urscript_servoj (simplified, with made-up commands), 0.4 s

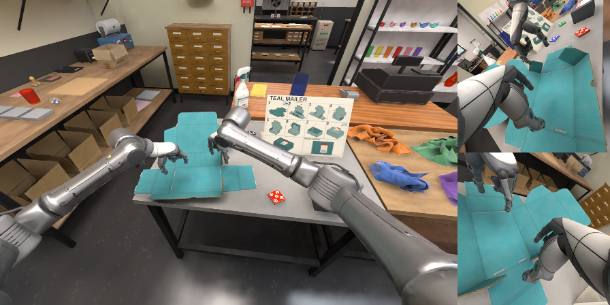R joints 60 16 -53 83 47 -73 22, 695 77 125, -9 -7 -99, 71 70 -11, 50, tips 11 6 134, 16 97 136, 7 47 80, -11 43 71. L joints 28 52 -29 110 64 -59 -7, 640 252 111, 9 -7 -99, -65 75 -11, 50, tips 11 -5 134, 16 -97 136, 7 -47 80, -11 -44 71. Torso joints 809. Base. Head 3 42. Camera 141 6 663, 73 4 -68, 5 -100 0
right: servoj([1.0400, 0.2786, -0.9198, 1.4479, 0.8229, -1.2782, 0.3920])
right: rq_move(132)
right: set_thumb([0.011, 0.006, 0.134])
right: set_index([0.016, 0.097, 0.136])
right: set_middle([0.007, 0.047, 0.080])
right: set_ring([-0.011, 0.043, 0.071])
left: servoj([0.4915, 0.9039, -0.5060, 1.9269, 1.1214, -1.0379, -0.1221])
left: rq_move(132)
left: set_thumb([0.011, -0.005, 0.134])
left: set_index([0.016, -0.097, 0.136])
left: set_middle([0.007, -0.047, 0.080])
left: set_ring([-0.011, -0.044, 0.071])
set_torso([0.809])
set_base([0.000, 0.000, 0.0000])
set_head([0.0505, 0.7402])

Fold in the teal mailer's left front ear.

right: servoj([0.9946, 0.2482, -0.9572, 1.3963, 0.9559, -1.0480, 0.0039])
right: rq_move(131)
right: set_index([0.016, 0.096, 0.136])
left: servoj([0.0535, 0.8714, -0.2759, 2.2318, 0.6834, -0.9101, 0.2329])
left: rq_move(131)
left: set_middle([0.007, -0.047, 0.079])
left: set_ring([-0.011, -0.043, 0.072])
set_base([0.000, 0.000, -0.0003])
